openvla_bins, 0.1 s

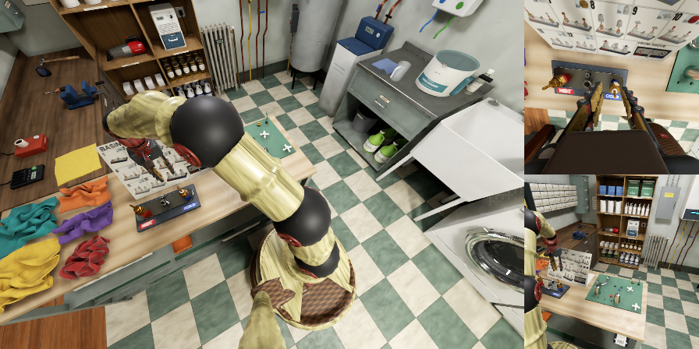R -417 -6 752, -1 51 86, 81 -50 30, 38. Base. Camera 860, 1 -50 -86

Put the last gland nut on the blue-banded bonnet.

143 115 138 129 123 119 75 128 128 128
